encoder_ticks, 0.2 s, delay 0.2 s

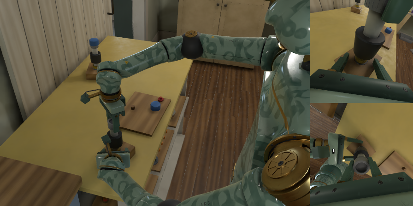R joints 90 11 -100 57 -116 94 -31, 578 -89 172, 0 0 -100, 75 -66 0, 40. L joints 46 5 -55 51 -98 38 -77, 573 -75 54, 34 -81 -48, -92 -39 0, 72. Torso joints 385. Base. Camera 183 651 894, 25 -76 -60, -95 -32 2
3076,2173,913,2694,727,3116,1698,40,2574,2100,1423,2624,933,2479,1177,72,385,0,0,2048

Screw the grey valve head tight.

3075,2173,912,2697,723,3112,1713,64,2576,2096,1419,2611,930,2480,1176,72,385,0,0,2048
